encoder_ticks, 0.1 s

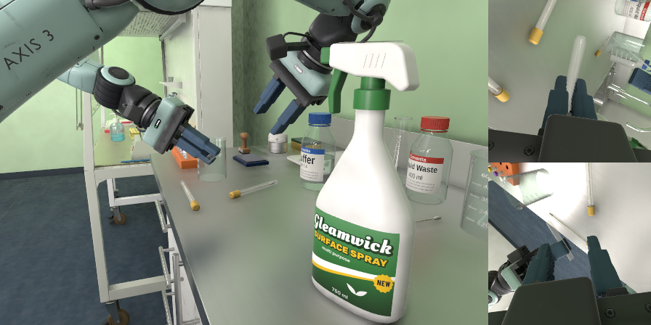R joints 28 31 9 56 19 87 -9, 481 -324 167, 18 63 -75, -21 -72 -66, 40. L joints -8 47 30 91 17 17 17, 451 -215 97, 19 -82 -54, 12 -53 84, 9. Torso joints 333. Camera -85 -548 240, 87 43 -25, 44 -90 -1
2369,2400,2148,2681,2268,3042,1949,40,1958,2585,2394,3080,2236,2245,2239,9,333

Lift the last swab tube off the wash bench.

2368,2403,2147,2673,2268,3047,1951,40,2033,2546,2482,3295,2287,1854,2298,0,333
